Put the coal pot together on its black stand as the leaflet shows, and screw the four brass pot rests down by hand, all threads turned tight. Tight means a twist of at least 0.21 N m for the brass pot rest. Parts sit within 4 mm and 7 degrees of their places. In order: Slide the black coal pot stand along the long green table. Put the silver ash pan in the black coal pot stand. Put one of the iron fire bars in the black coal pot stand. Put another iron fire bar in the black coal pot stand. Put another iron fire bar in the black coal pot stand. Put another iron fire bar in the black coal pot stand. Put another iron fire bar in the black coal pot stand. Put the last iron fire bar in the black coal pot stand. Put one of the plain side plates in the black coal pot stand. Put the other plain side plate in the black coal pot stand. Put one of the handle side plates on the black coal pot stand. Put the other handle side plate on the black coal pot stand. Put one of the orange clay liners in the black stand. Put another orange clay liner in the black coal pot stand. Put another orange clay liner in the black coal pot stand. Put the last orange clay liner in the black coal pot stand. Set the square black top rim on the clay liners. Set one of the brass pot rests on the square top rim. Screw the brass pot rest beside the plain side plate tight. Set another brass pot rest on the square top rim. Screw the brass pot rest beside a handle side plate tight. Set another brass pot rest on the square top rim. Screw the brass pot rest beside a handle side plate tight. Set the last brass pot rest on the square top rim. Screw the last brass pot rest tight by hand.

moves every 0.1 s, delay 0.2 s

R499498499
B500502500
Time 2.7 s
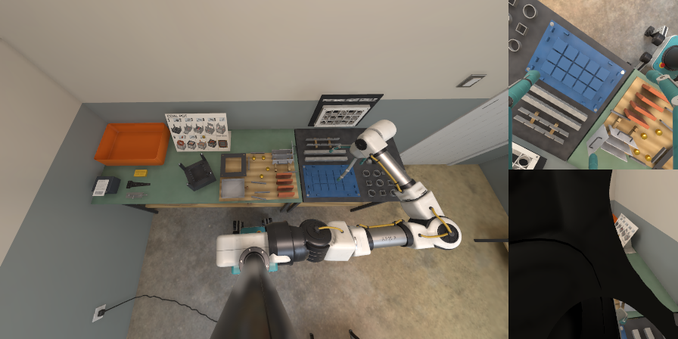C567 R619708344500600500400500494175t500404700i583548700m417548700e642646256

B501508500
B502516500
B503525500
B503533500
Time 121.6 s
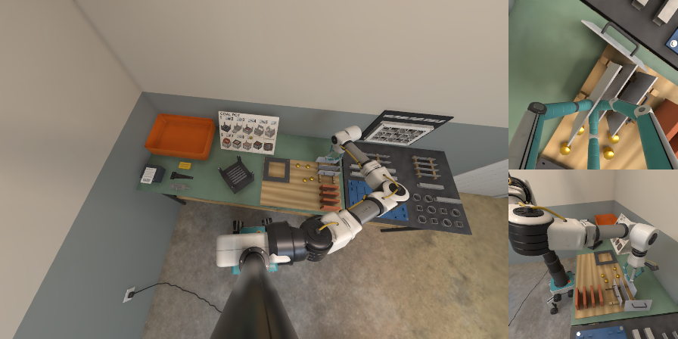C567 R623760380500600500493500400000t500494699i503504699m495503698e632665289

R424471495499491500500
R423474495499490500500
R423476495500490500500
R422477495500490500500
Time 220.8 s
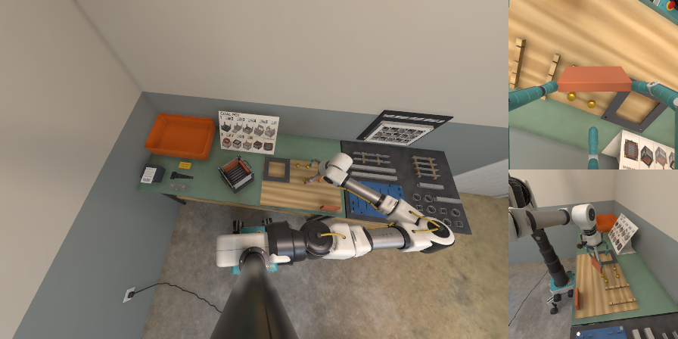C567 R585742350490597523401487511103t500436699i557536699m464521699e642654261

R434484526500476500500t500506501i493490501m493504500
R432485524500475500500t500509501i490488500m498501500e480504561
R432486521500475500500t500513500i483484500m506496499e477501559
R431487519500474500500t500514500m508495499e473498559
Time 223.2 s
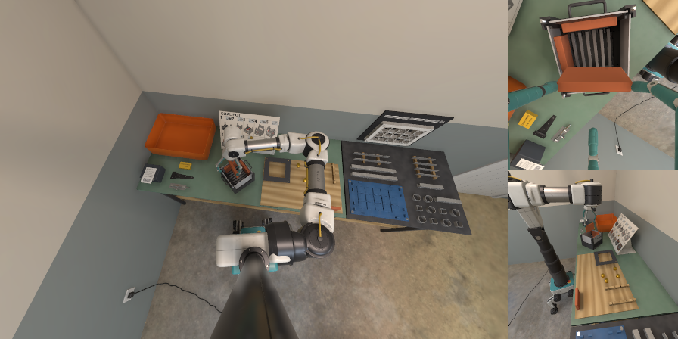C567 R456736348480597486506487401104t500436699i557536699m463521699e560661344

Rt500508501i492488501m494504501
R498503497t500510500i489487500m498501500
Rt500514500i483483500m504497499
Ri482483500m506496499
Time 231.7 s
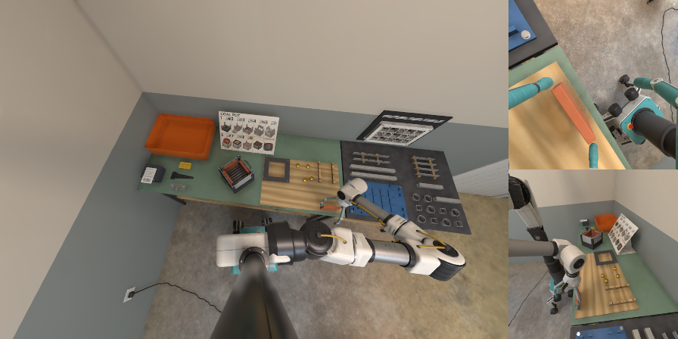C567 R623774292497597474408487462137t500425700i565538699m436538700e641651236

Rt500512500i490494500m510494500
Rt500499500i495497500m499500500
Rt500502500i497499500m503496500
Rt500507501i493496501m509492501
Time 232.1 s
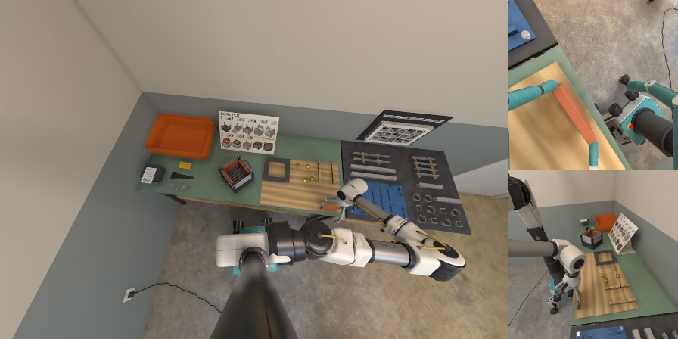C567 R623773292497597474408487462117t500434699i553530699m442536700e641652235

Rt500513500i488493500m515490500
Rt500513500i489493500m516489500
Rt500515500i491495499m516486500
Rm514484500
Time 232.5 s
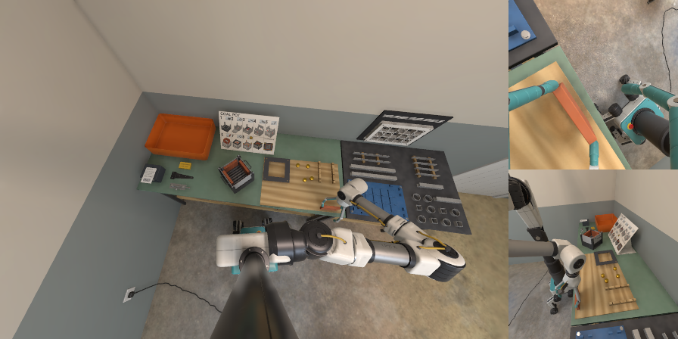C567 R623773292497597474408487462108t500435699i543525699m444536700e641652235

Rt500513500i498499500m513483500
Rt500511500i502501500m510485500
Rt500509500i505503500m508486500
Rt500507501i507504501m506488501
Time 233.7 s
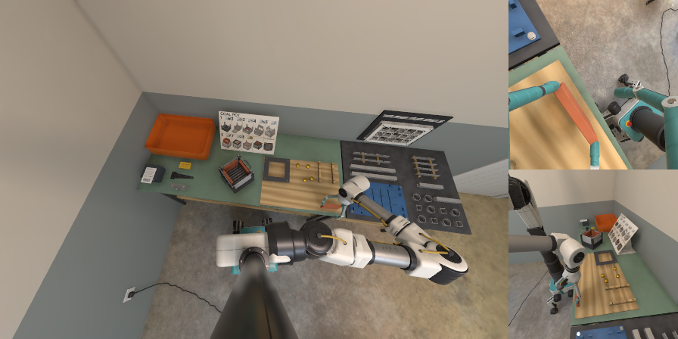C567 R620764296497597475409487461104t500436699i537521699m443536699e641651235

R456472555499493500500t500510500i504502500m510486500
R452473556500493500500i504502501m509487501
R449474555500492500500i501501500m511486500
R446474553500492500500t500513500i496498500m515484500
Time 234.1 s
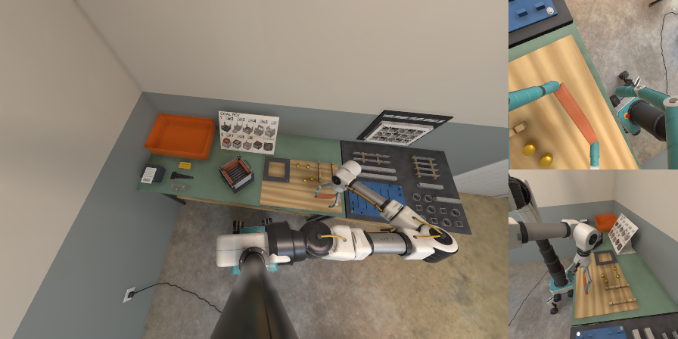C567 R608756313499596474412487455107t500436699i541523699m442536699e642654252

R443474551500491500500m516483500
R441474549500491500500i496498500e484499569
R439475546501491500500t500512500i500501500m514485500
R437475543501491500500t500510500i503502500m511487500
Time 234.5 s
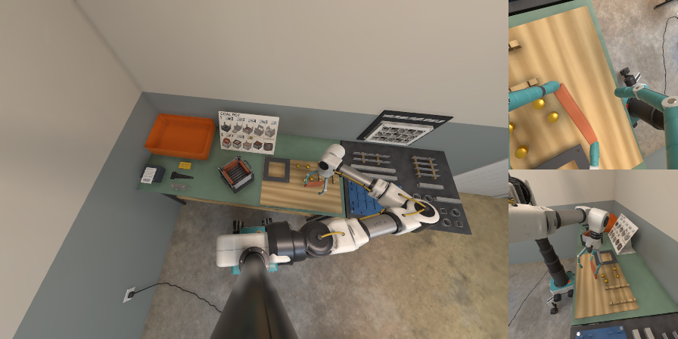C567 R591748330502596473417487446104t500436699i537521699m442536699e639655275

R435476539501491501500t500508500i506503500m509488500
R433477535500490501500t500507501i506503501m508489501
R431478531500490500500t500509501i502501501m510488501
R428478528500490500500t500513500i495497499m515484500e458492559
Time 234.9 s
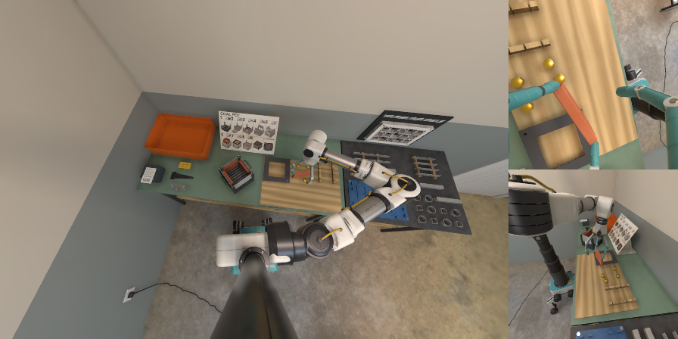C567 R571741344504596474423487438108t500435699i542524700m442536699e630653297

R426479523500490500500i493496499m517484500e455490556
R424480518501489500500t500513500m516484500
R423481512501489501500i499499500m515484500
R422483507501489501500t500511500i503502500m512486500
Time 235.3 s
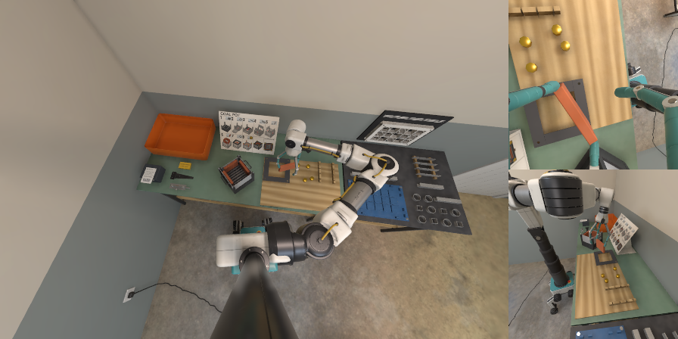C567 R548734352508596474431487429104t500436699i537521699m442536699e615651317

R422485501500489501500t500509501i505503501m510488501e444494541
R421488496500489500500t500507501i506504501m508489501e442494537
R422491489500489500500t500509500i502501500m510488500e441496533
R422494483500489500500t500513500i496498499m516484500e438499530
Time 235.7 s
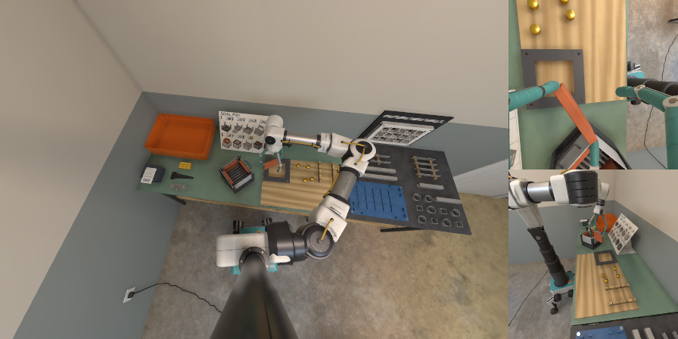C567 R524730354511596475440486421108t500435700i541524700m442536699e596649331

R424499477501490500500i494496499m517484500e440503525
R426505471501490501500t500513500m516484500e440505522
R433514469500491501500i498499500
R443524469500493501500i501501500m514485500
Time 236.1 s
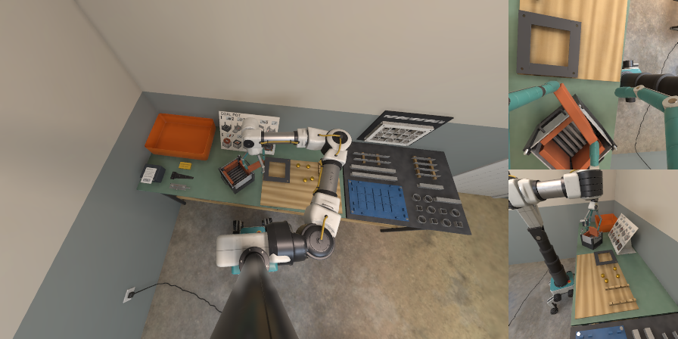C567 R499730348515596477450487414104t500436699i537521699m443536699e576649341

R458528474500495501500t500510500i504502500m511486500
R475527482t500508501i506503501m509488501
R488519490i505503501m508488501
R495511495t500511500i500500501m512486500
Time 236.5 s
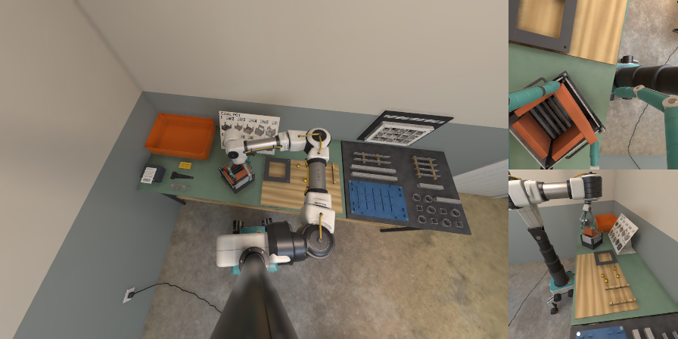C567 R485738340516596477456486411107t500436699i540523699m442536699e563654344

Rt500513500i495497499m517484500
Rt500513500i494497499
Rt500513500m516484500
hold
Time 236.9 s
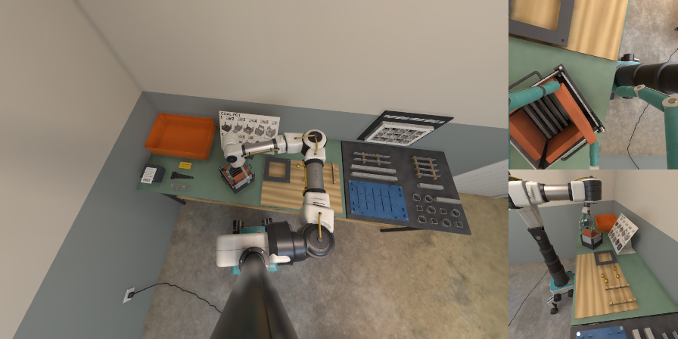C567 R484741339515596477456486411104t500436699i538522699m442536699e562656344

Rt500512500i501501500m513485500
Rt500510500i504502500m511486500
Rt500508500i505503501m510487501
Ri505502501m509488501
R500499498t500512500i498499500m514484500
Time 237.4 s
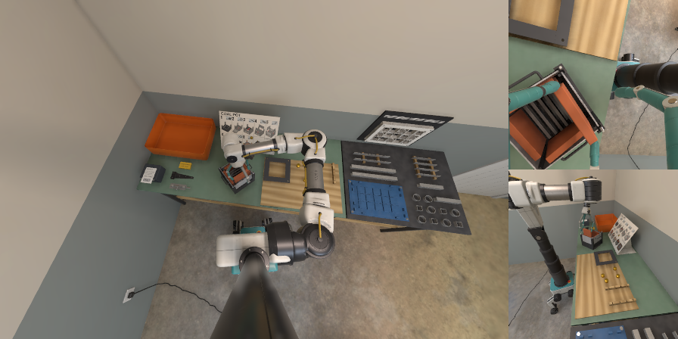C567 R484741339515596477456486411106t500436699i540523699m442536699e562656344

Rt500514500i495497499m517483500
Rm516484500
R499498499
R499498499500499499500t500511500i502501500m513485500
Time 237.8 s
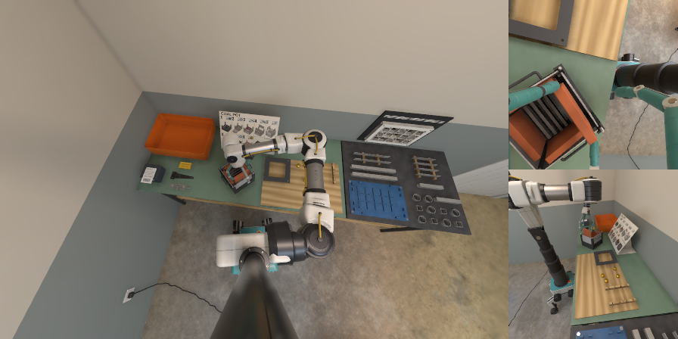C567 R484741339515596477456486411104t500436699i537521699m442536699e562657344

R499499499t500508501i506503501m509488501
R498503499499499499500t500506501i507504501m508490501
R498509499498499499500t500508500i504502500m509489500
R499516499497498498500t500513500i496498499m516485500
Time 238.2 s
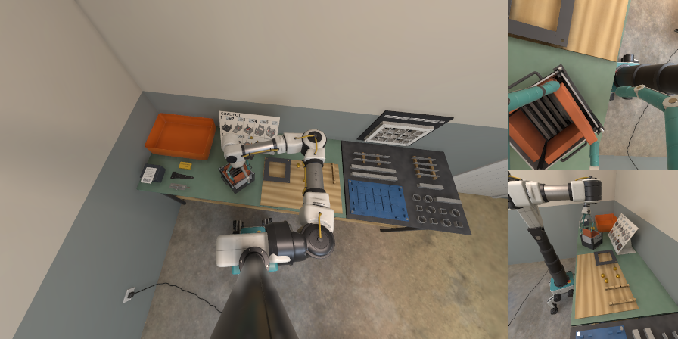C567 R484742339516596477457486411108t500435700i542524700m442536699e562657344

R499522498497498497500t500514500i493496499m517484500
R499527498497499497500m516484500e490514500
R500529498497499498500e492516499
R500527498t500512500i501500500m514485500e494514499
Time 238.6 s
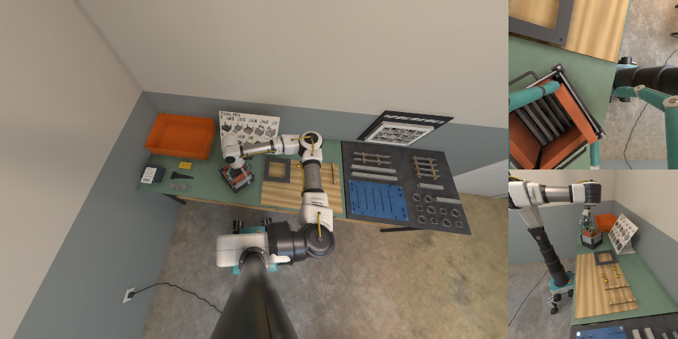C567 R484748339519594474458484411104t500436699i537521699m443536699e559661344

R500524497500500500500t500510500i503502500m512486500
R500519497502500501500t500509500i505503501m510487501
R500513497503500502500m509488501
R500509497504500503500t500511500i500500501m512486500
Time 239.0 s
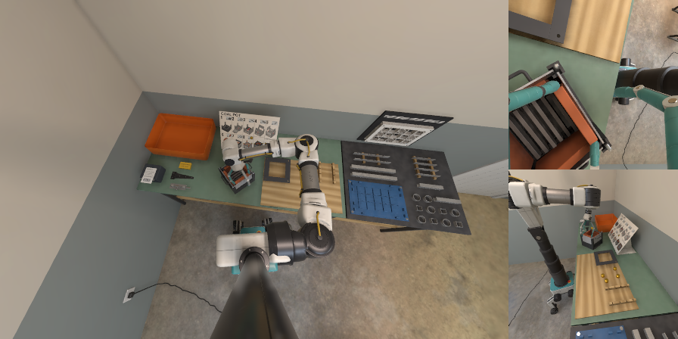C567 R484757338520594472458483411106t500435699i540523699m442536699e557665344

R500505498t500513500i496498499m517483500
R500502498503500502500t500513500i495497499
Rm516484500
Rt500512500i500501500m513485500
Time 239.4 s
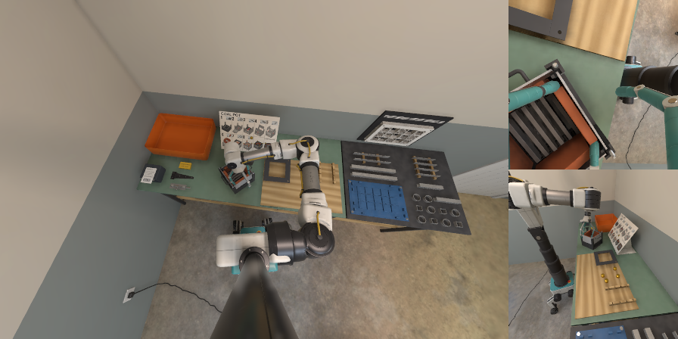C567 R484760338518595476459485410104t500436699i538522699m443536699e559667344

Rt500509501i504503501m510487501
R499499499t500507501i507504501m508489501
Rt500506501i507504501m507490501
Rt500511500i499499500m513486501
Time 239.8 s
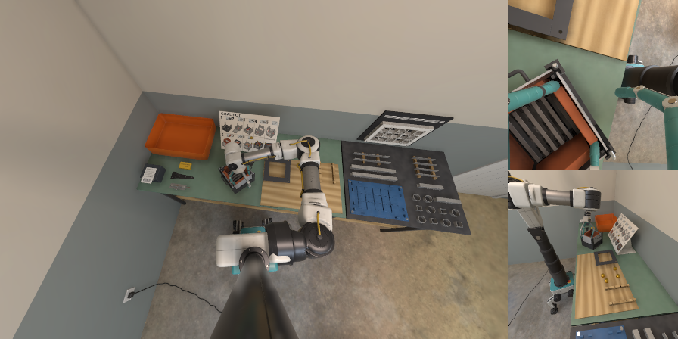C567 R484760338517596476459485410107t500435699i541524700m442536699e560667344

Rt500510500i495497499m512488500
Rt500503500i498499500m504496500
Rt500499500i502501500m499500500
Rt500498500i504502500m498500500
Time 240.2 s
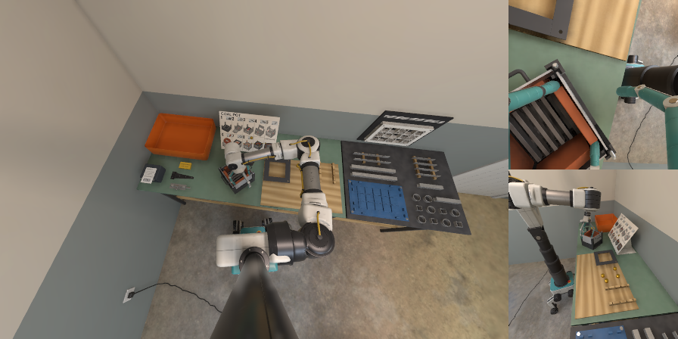C567 R484760338517596476459485410106t500435699i540523699m443537699e560667344

R499498499t500498500i504502500m498500500
R499493499t500498500i504502500m498501500
R499486499t500494500i507504500m495502500
R498477499t500493500i511507500m493502500
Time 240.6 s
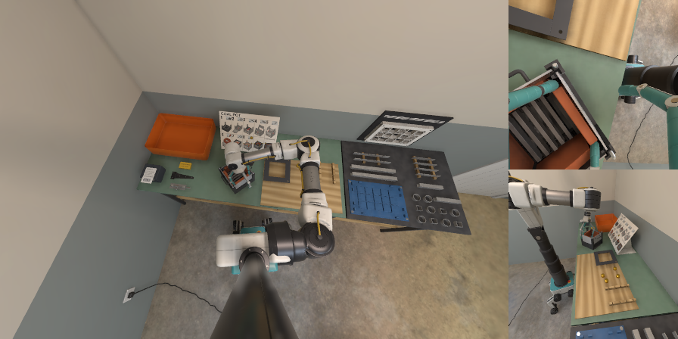C567 R484760338517596476459485410113t500433699i545526700m440538699e560666344

R496469499500498501500t500499500i512507500m498499500
R488465500502494504500t500499500i511506500m498500500
R478464500504490508500t500501500m500499500
R469468500506486513500m501499500e498486501
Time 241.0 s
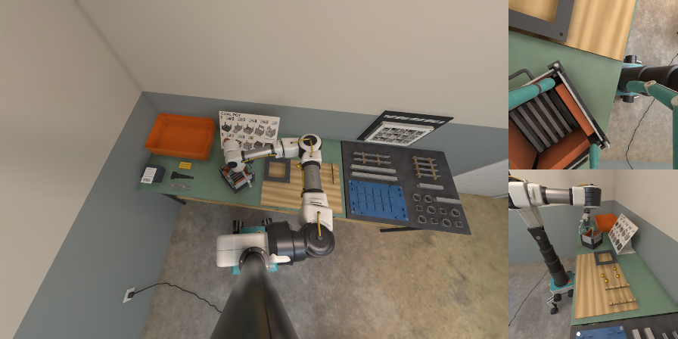C567 R483751338516596478461485409131t500428699i559534700m435538699e560662344

R463474502506483516500m502498500e498490501
R460480503506481518500m503498500
R459487503505480518500
R458493504505480519500
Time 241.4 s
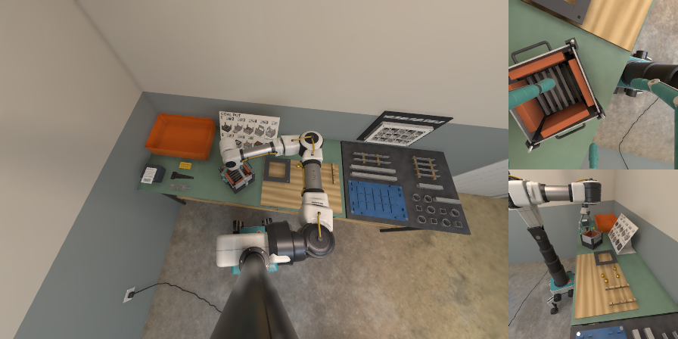C567 R472743340504599486480487403131t500428699i561535700m437537699e559659345

R458499504504480519500
R462507503503482518500
R468513503501485516500
R477516502501490512500
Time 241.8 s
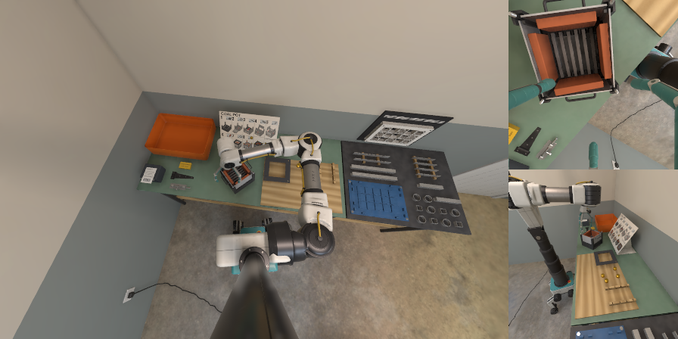C567 R457742342486598489505490401130t500428699i561535700m438536699e558662344

R486516501500494507500
R493511500
R497506499
hold
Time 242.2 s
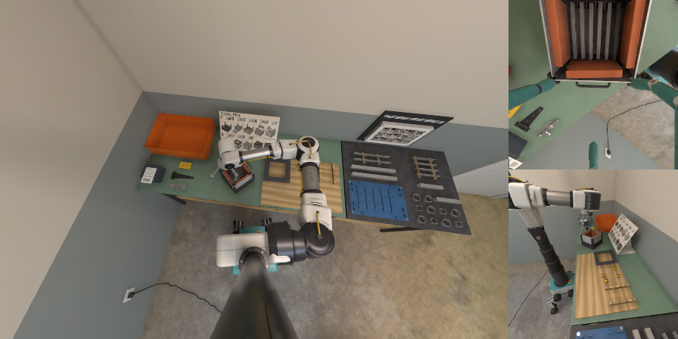C567 R451747342478597487515491402130t500428699i561535700m438536699e558668343

hold
hold
R499506498501500499500
R498514498501500498500
R498523497501500497500
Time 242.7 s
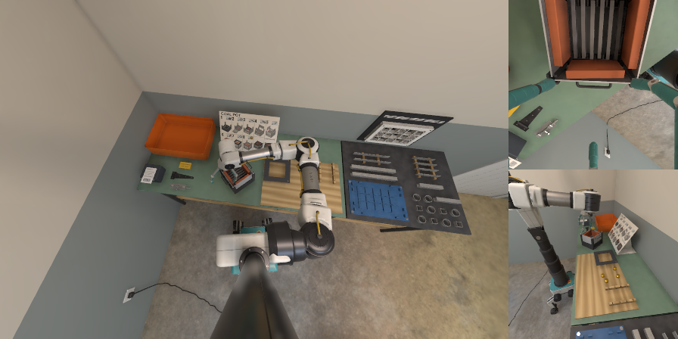C567 R451747343477597487515491402130t500428699i561535700m438536699e558669343

R498527498
R499527498501501498500
R499523498e497510498
R499515499e498505499
